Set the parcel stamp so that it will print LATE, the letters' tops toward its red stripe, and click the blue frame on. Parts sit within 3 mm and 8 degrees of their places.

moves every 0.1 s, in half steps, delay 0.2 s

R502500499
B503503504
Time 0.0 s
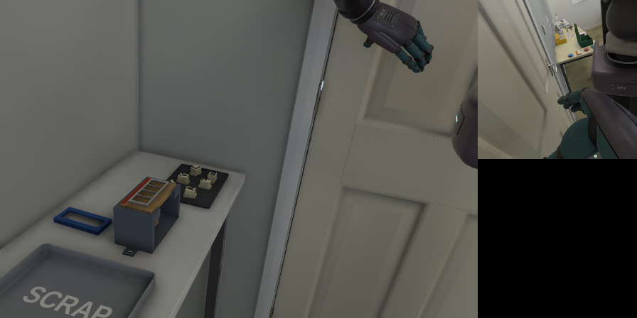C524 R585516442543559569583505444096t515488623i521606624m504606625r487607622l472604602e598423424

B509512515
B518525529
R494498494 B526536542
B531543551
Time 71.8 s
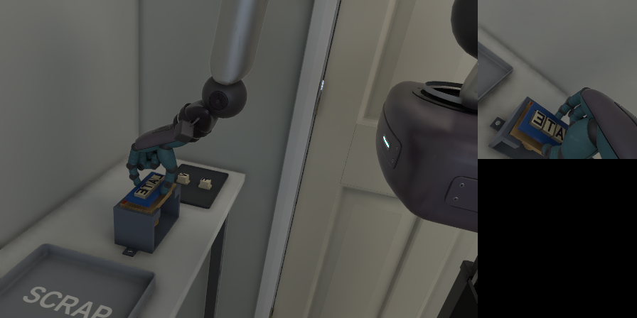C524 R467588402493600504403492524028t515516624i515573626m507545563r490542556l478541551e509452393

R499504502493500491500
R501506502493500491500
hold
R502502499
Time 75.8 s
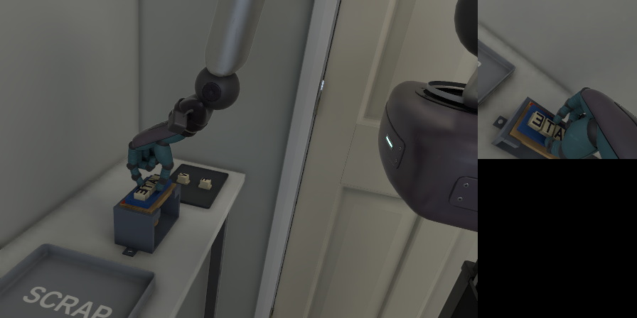C524 R467588402499600500403499524013t515526624i516565625m506544574r490540566l478539560e511450394

R502502501t500506499i500496499m500500498r500500499l501500499
Rt501511498i501492498m500500497r500500497l501500497
Rt501513497i501491498
R502502499m500500497r500500497l501500497
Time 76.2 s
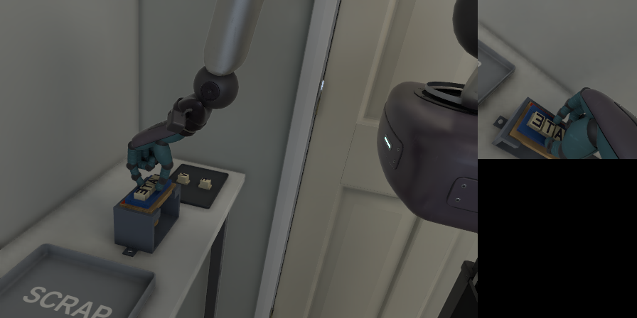C524 R467588402500600500403500524012t515526624i515563624m506544573r490540565l479539559e511450394

Ri501492498m500500497r500500497l501501497
R502498499500500500500t500509498i501493498m500500497
Rt500501500i500502500m500500497r500500497l500500498
Rt500499501i500503501r500501499l500501499
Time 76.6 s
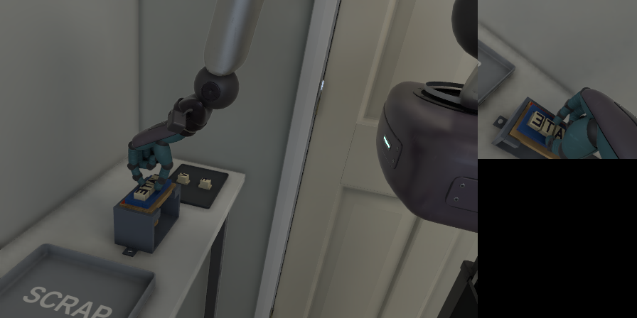C524 R467588402500600500403500524009t515529624i516562624m506544570r490540561l479540555e511450394

Rm500500501r500501501l500500501
Rm500499503r500501503l500500503
Rm500500502r500500502l500500502
R504500499501500502500t500497500i500503500m500500502r500500502l500500502
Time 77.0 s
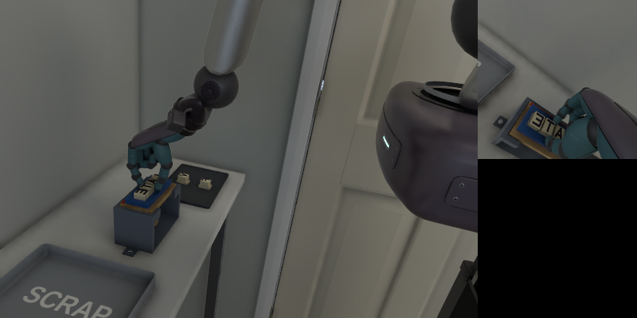C524 R467587402500600500403500524011t515528625i516565625m506544568r490541560l479540555e511449394

Rt500494500i500506500m500500502r500500502l500500502
Rt500493500i499507500m500500502
Rm500500502r500500502l500500502
R502500499m500500502r500500502
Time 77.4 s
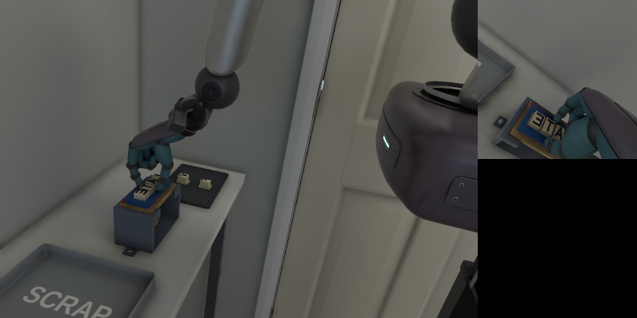C524 R467587402499600500403499524017t515525625i516569625m506544571r490541563l478540558e511450394

Rm500500502
Rm500500502l501499501
hold
R502498499
R502496499
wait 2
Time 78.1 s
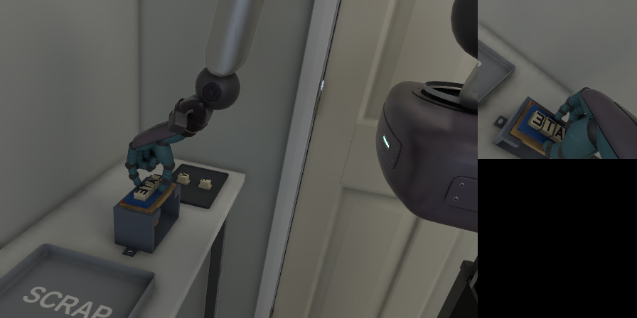C524 R467588402499600500403499524022t515521625i515573625m506543574r490541566l479539560e511450394

hold
R502480501t500496500i500504500
R504460501501500502500t500484500i500516500
R508434498501500510500t500473500i500526500
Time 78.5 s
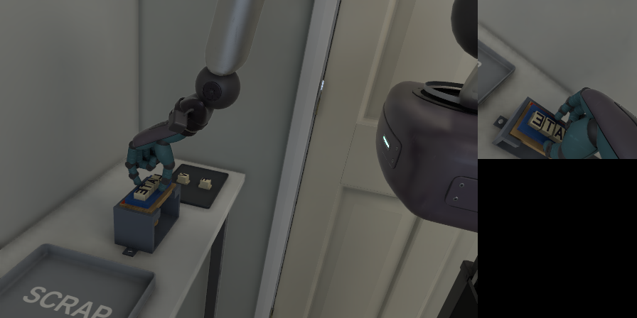C524 R467587402499600500403499524022t515521625i515573625m506543574r490541566l479539560e511449394

R515418494503500518500t500472498i500527498
R523414492506500527500
R532418487509500533500
R541426482510500537500
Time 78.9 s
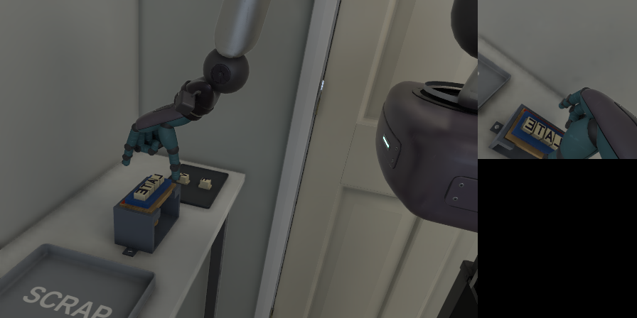C524 R468577402493600501403493524066t515492624i515603625m506544574r490541566l479539560e516443393

R548432480509500539500
R548444480508500535500
R545454483506500527500
R532472489505500517500
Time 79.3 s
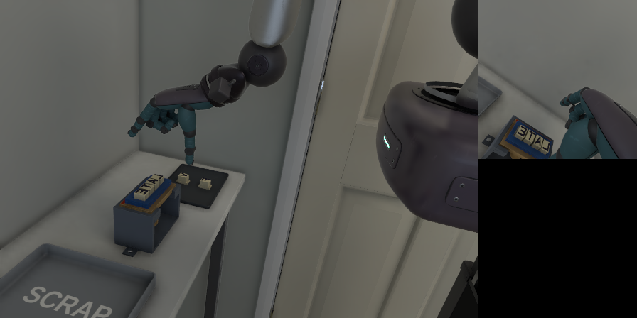C524 R473564399473596507407472523072t515488623i515606624m506544574r490541566l479539560e522436392

R517486493
hold
hold
hold
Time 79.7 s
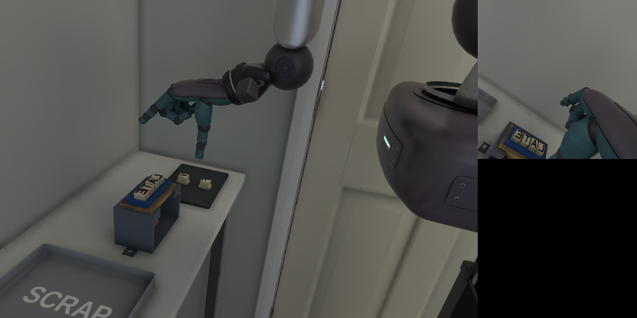C524 R478560398464593509410463522072t515488623i515606624m506544574r490541566l479539560e524435393

hold
hold
hold
hold
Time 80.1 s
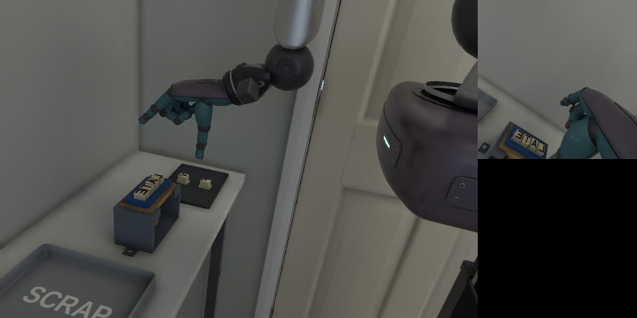C524 R478560397464593509410463522072t515488623i515606624m506544574r490541566l479539560e524435393

R502500499
hold
hold
hold
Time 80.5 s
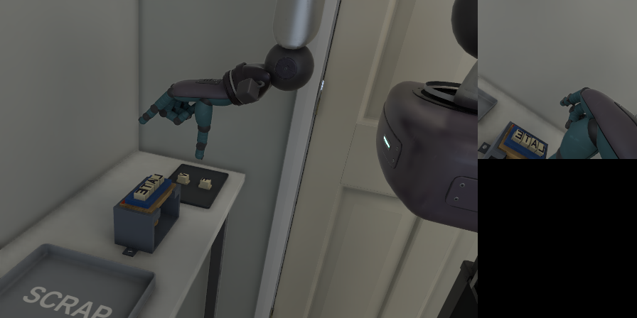C524 R478560397464593509410463522072t515488623i515606624m506544574r490541566l479539560e524435393

done
